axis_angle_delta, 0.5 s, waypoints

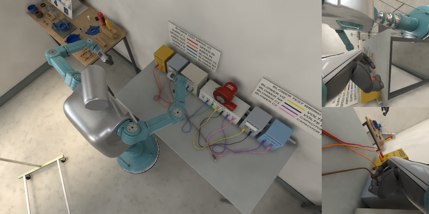R 604 -24 47, 36 14 -92, 1 99 16, 2, tips 18 35 106, 19 57 108, 7 46 62. L 379 424 140, 58 -27 -77, 42 91 0, 13, tips 17 -27 107, 17 -67 108, 6 -44 74. Base. Camera 22 -631 1358, 23 35 -91, 68 -72 -11

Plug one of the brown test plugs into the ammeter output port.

right position: 0.3 -0.1 0.1; rotation: -0.10 -0.41 -0.90 0.6; gripper: 0.0; thumb: 0.1 1.6 -0.8; index: 0.3 -1.7 -1.2; middle: 0.0 0.0 0.1
left position: 0.1 -0.1 0.0; rotation: -0.62 -0.38 0.68 0.4; gripper: 1.3; thumb: 0.0 0.0 0.0; index: 0.0 -0.1 0.0; middle: 0.0 0.0 0.0
base: 0.0 0.0 0.0
